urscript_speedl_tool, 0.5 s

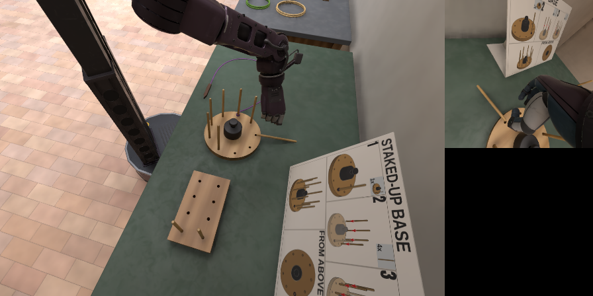R 161 484 410, 7 97 24, 17 23 -96, 10, tips 15 23 90, 15 55 91, 5 36 63, -8 34 55, -18 33 50. Base. Camera 628, 1 86 52, 100 -1 0

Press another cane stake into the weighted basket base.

speedl(in_tool([0.010, 0.017, 0.045, 0.21, 0.10, 0.60]), a=5)
rq_move(222)
set_thumb([0.000, 0.000, 0.000])
set_index([0.000, 0.000, 0.000])
set_middle([0.000, 0.000, 0.000])
set_ring([0.000, 0.000, 0.000])
set_little([0.000, 0.000, 0.000])
set_base([0.000, 0.000, 0.000])
